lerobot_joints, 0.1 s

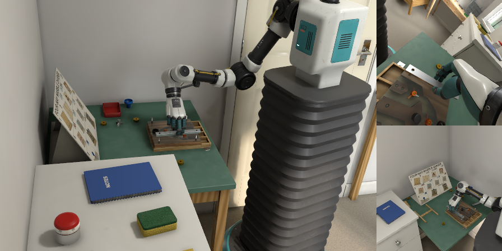R joints 14 18 91 54 -93 -70, 440 -240 88, 1 0 -100, 25 97 0, 17, tips 15 29 125, 24 60 126, 7 61 125, -10 41 61, -22 40 55. Torso joints 453. Base. Camera 1178 1113 978, -44 -76 -49, -88 47 6
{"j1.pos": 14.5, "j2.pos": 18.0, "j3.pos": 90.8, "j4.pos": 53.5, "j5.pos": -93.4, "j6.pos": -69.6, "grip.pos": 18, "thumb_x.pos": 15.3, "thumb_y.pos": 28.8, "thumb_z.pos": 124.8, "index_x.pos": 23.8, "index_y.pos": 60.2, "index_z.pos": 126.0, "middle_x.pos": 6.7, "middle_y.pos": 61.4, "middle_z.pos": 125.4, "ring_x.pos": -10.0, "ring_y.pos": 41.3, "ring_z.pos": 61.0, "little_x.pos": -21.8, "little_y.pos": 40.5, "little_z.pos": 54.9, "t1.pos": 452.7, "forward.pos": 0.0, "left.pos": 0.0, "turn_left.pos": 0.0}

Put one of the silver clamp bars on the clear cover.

{"j1.pos": 15.2, "j2.pos": 17.0, "j3.pos": 89.0, "j4.pos": 51.5, "j5.pos": -93.4, "j6.pos": -69.3, "grip.pos": 2, "thumb_x.pos": 16.4, "thumb_y.pos": 33.9, "thumb_z.pos": 123.7, "index_x.pos": 23.3, "index_y.pos": 57.0, "index_z.pos": 125.1, "middle_x.pos": 6.5, "middle_y.pos": 60.0, "middle_z.pos": 124.8, "ring_x.pos": -10.1, "ring_y.pos": 41.4, "ring_z.pos": 61.0, "little_x.pos": -21.5, "little_y.pos": 40.5, "little_z.pos": 54.7, "t1.pos": 452.7, "forward.pos": -0.1, "left.pos": 0.1, "turn_left.pos": 0.0}
